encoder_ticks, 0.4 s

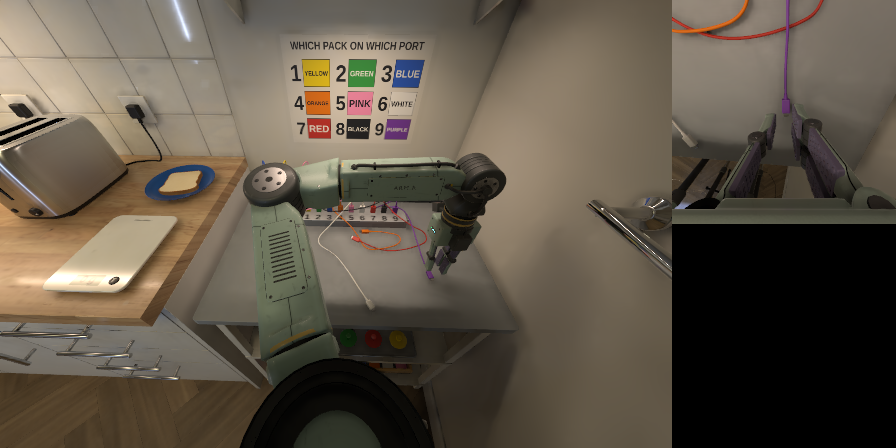R joints -24 99 82 115 -104 -93 82, 573 -248 61, -5 0 -100, 9 -100 0, 20. Torso joints 596. Base. Head 1 45. Camera 237 1 529, 71 1 -70, 1 -100 0
1775,3175,2976,3359,859,985,2983,20,596,0,0,2048,2054,2555

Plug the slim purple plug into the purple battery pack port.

1776,3149,3015,3341,901,1005,2985,20,596,0,0,2048,2053,2555
